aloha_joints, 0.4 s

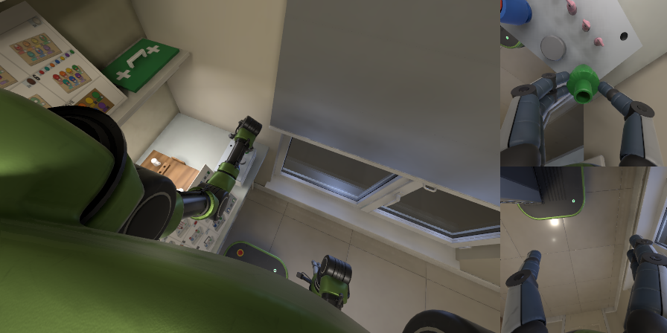R joints -1 -38 112 0 -108 1, 153 -219 70, 11 0 -99, 99 0 11, 126, tips 0 -75 146, 12 74 147, -12 74 147. L joints 2 14 79 -28 -64 -133, 604 290 149, 0 0 -100, 73 69 0, 41, tips 0 30 145, 12 -28 146, -12 -28 146. Torso joints 784. Base. Head 25 62. Camera 92 28 991, 42 20 -88, 42 -91 0
[0.042, 0.244, 1.383, -0.491, -1.110, -2.325, 0.32, 0.000, 0.030, 0.145, 0.012, -0.028, 0.146, -0.012, -0.028, 0.146, -0.014, -0.666, 1.963, 0.005, -1.887, 0.010, 1.00, 0.000, -0.075, 0.146, 0.012, 0.074, 0.147, -0.012, 0.074, 0.147, 0.784, 0.000, 0.000, 0.000, 0.436, 1.082]

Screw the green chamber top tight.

[0.105, 0.206, 1.437, -0.164, -0.962, -2.879, 0.21, 0.000, 0.016, 0.142, 0.012, -0.018, 0.144, -0.012, -0.018, 0.144, -0.013, -0.666, 1.963, 0.005, -1.886, 0.010, 1.00, 0.000, -0.075, 0.146, 0.012, 0.074, 0.147, -0.012, 0.074, 0.147, 0.785, 0.000, 0.000, 0.000, 0.437, 1.082]
